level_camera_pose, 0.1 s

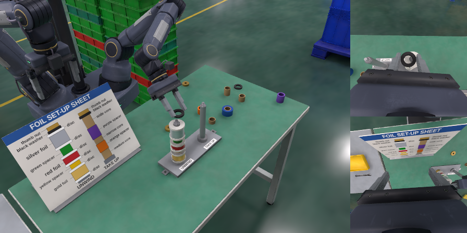R -370 485 749, 0 100 0, 68 0 73, 110. L -18 654 822, 47 71 -52, -74 0 -67, 42. Base. Camera 1699, -3 64 77, 100 4 0
R407621437500600500568500573110 L495663455547571448426500433042 B500500500

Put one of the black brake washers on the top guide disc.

L494664451545570445423500436034
